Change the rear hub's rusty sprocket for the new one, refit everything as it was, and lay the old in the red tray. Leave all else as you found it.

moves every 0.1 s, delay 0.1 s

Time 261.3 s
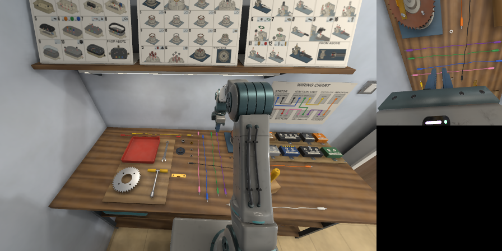C542 R544648405500600500495500400013e539552326 E502541

R546498526
R547501525
R548505524
R547510522
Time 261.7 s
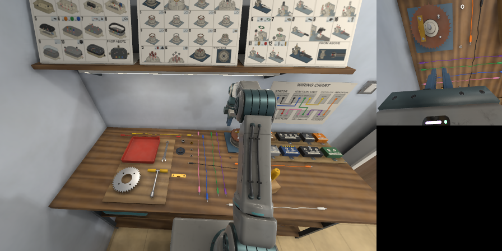C542 R564647417500600500495500400013e548561335 E502541

R545516520
R543524518
R536532515
R527538511
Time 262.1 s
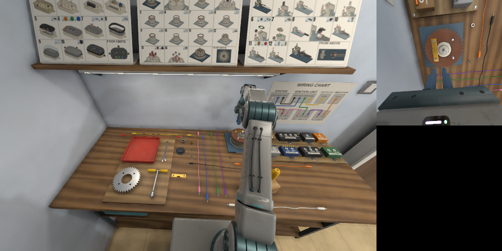C542 R583654426500600500495500400013e559577343 E502541

R516537507
R508531503
R502523501
R500517500
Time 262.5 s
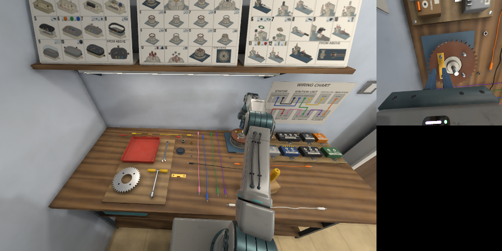C542 R591669429500600500495500400013e565589348 E502541

R500511500
hold
hold
hold
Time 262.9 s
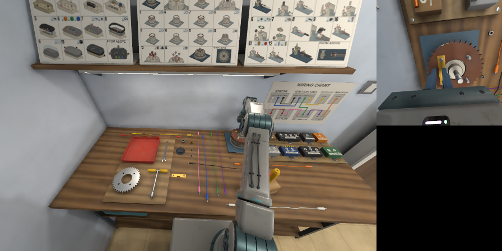C542 R592674429500600500495500400013e565592349 E502541

R500500500500500500486
hold
hold
hold
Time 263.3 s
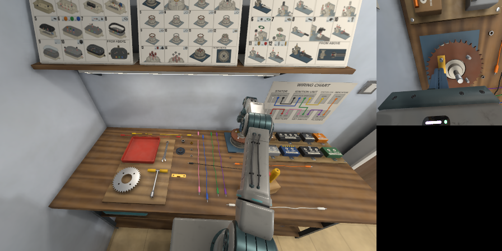C542 R592674429500600500495500400001e565591349 E502541

R500496500
R500489500
R499478499
R498468499
R493461496e491479494
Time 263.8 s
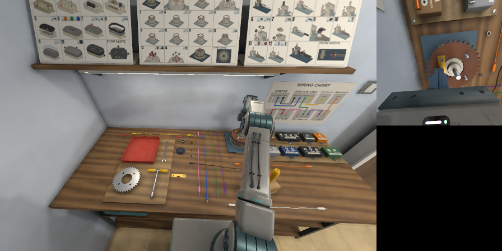C542 R591669429500600500495500400001e565589348 E502541

R486457493
R476460488
R467467482
R460477478
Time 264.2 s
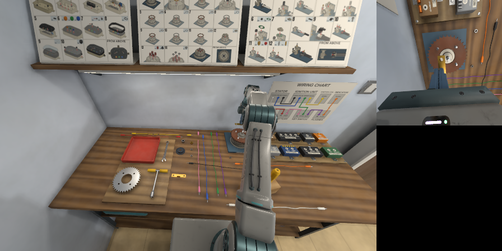C542 R586652426500600500495500400001e560577343 E502541

R456485476
R455493475
R455499474
R455504473
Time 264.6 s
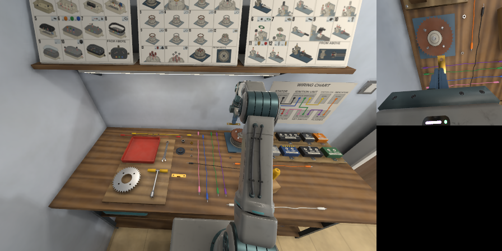C542 R570645418500600501495501400001e550560334 E502541

R455508473
R456511473
R456513473
R457515472
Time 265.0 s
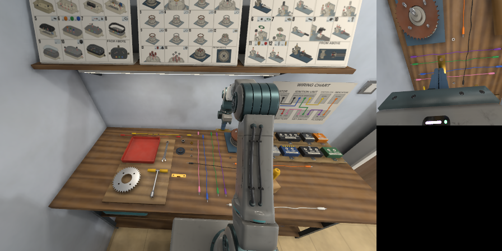C542 R549648404500600500495500400001e541551325 E502541

R458518472
R460520473e480493491
R461521473
R461523473
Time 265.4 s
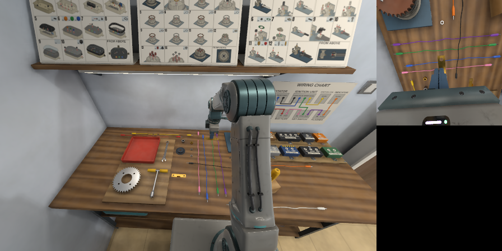C542 R533655394500600500495500400001e533547320 E502541

R462525473
R463527473
R465529473
R467532475
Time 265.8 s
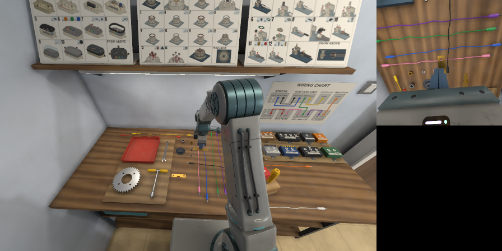C542 R517665382500600500495500400001e525546318 E502541

R468535476
R472536479
R477536482
R484533487
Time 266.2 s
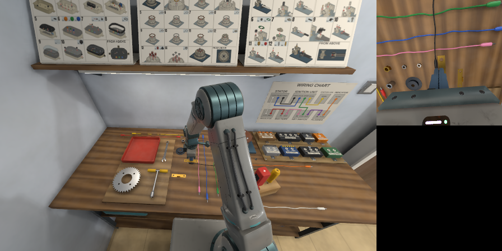C542 R501681370500600500495500400001e517551321 E502541

R492527493
R497519497
R499513499
R500508500
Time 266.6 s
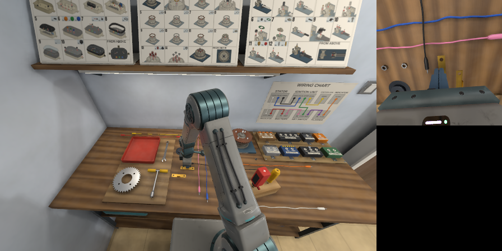C542 R497693366500600500495500400001e512557326 E502541

hold
hold
R500502501500500500516
hold
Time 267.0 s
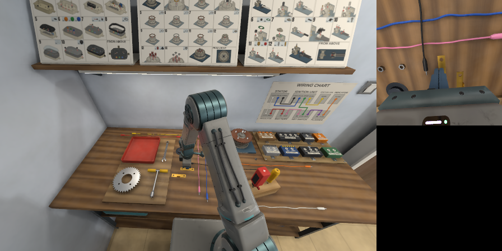C542 R497695366500600500495500400001e511558328 E502541

hold
R501501500
R501497500
R501491500
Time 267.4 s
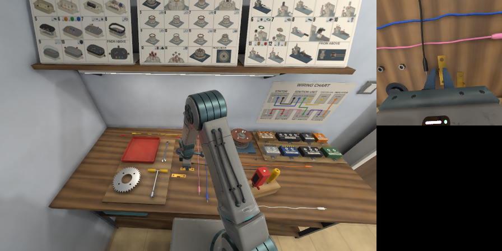C542 R497695366500600500495500400017e511559328 E502541

R504483501502499501500
R509475503504498502500e511481484
R517474506508496503500
R523478509512495504500
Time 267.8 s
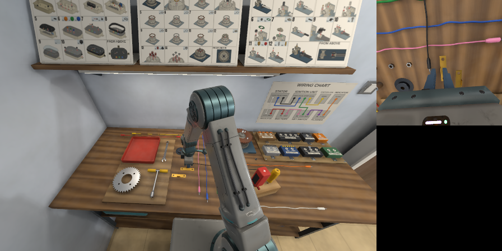C542 R499687367498600504497504400016e514554323 E502541

R527484510514494505500
R529487512515495505500
R530489512516496505500
R530491512516498504500
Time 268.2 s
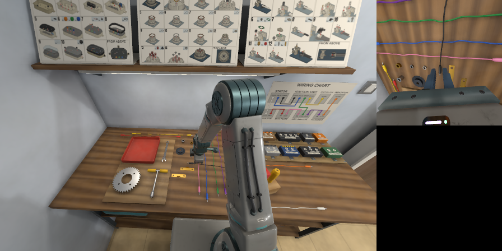C542 R509681371491597522503522403016e527546318 E502541

R531492512516501503497
R531493512516504503500
R531494512516506502500
R531495513516508501500
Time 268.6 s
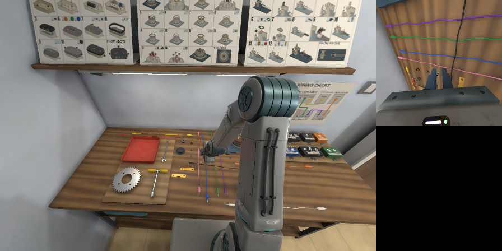C542 R524677377487587547499547412013e542544317 E502541

R530497513516510500500
R531497513517512499500
R531497513517514497500e501511514
R531497513516515496500
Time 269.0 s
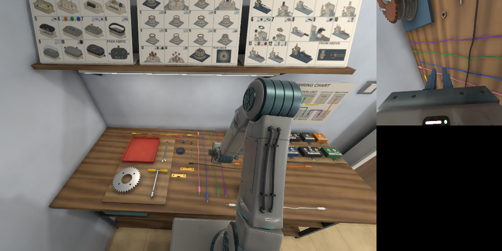C542 R536675382494575566488565425013e547547320 E502541

R531498514516516495500
R531499514516517494500
R531499514515518492500
R531499514514518491500
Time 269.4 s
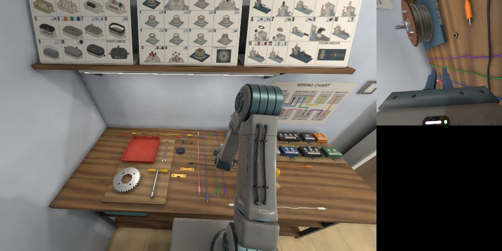C542 R551674389519555581478583449013e545554328 E502541

R531500515514518490500
R531500515514519489500
R531501515513518489500e491533525
R530502516512518488500e493534523
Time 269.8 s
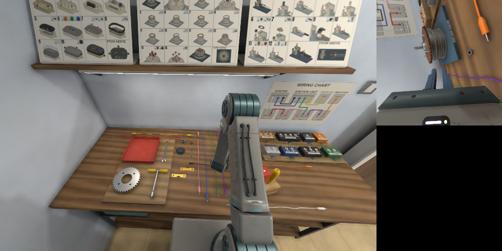C542 R564674395547533582480594473013e540565338 E502541

R526503515510516489500
R518503512507511492500
R511502507505506495500
hold
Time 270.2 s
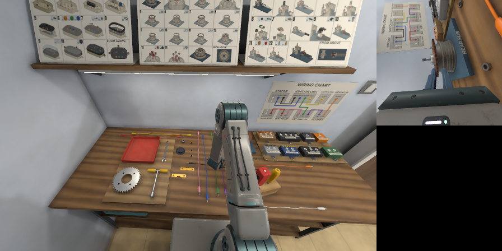C542 R574675401566516574490599488013e537578346 E502541

hold
R499500501500501500500
hold
R500500500500500500500
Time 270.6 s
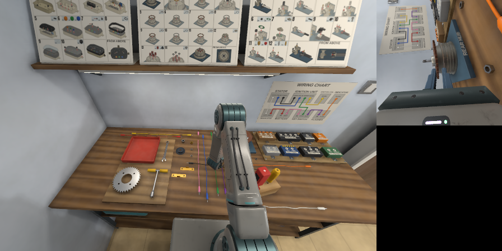C542 R575675402567514572491599490013e537580348 E502541

R501500501
R504500503
R507500507
R509500510
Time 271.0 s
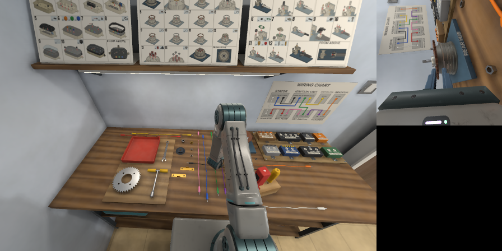C542 R575675402567514573491599490013e537580348 E502541

R510500511
R510500510
R509500508
R507500506
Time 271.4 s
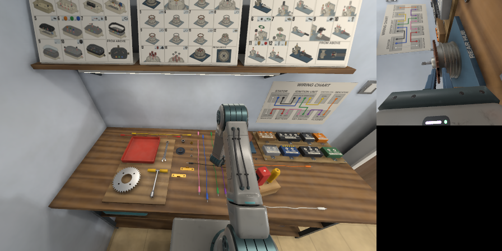C542 R580675407567514573491599490013e539581348 E502541

R504500504
hold
R501500501
R500500501500500500486
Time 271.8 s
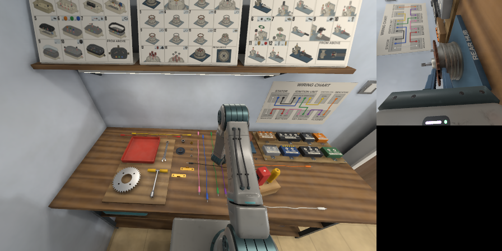C542 R581675408567514573491599490013e540581348 E502541

hold
hold
hold
hold
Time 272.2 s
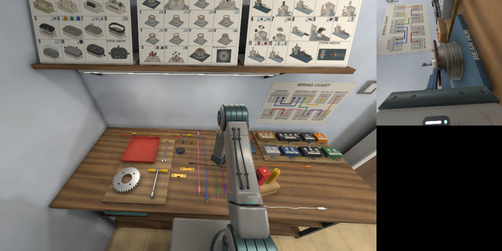C542 R581675409568512573491599491007e540581348 E502541

R500501500
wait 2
R500500500499499500500
R500498500501499498500
R500497500503500497500
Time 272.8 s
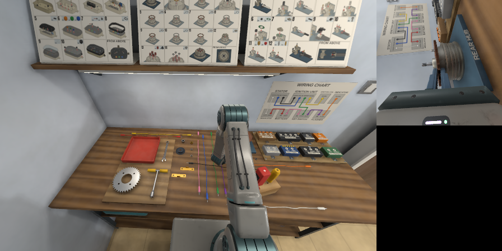C542 R581675409567512573492599492007e540582349 E502541

R499496500503500496500
R500495500503500496500
R500494500504500496500
R500490500504500497500
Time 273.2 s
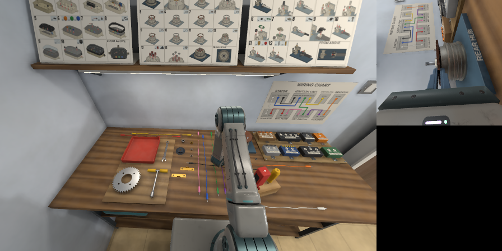C542 R581674408568504573498600497006e538585350 E502541

R500488500504500497500e501499500
R500489499
R500491499502500498500
R498493498502500498500
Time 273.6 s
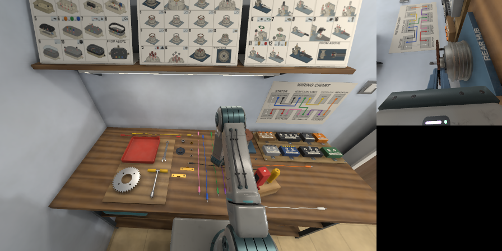C542 R581671408568500573500600500006e538584349 E502541

R497495496
R496498495502500498500
R496500496
R497503498
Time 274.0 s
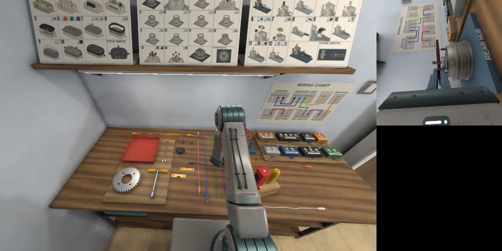C542 R580669407568499573501600501006e537583349 E502541

R499504499
hold
hold
hold
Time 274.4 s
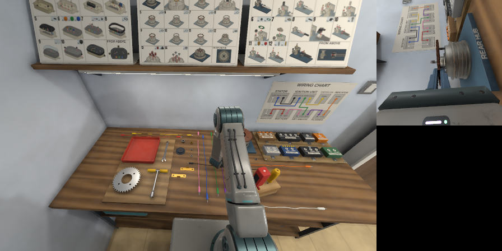C542 R579671407568498574502600502006e537585350 E502541

R501501499499500500510
hold
R500501500
hold
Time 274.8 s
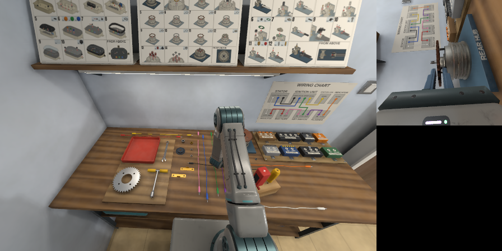C542 R579671407568498574501600501016e537585350 E502541

R497500498
R495499494
R491499490
R488500487
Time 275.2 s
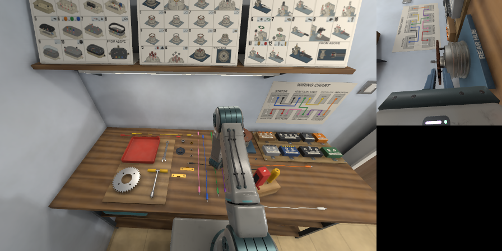C542 R578671405568498574502600501016e536585350 E502541

R489499488499499502500
R494498493497497505500
R498495498493494508500
R499493499489491512500
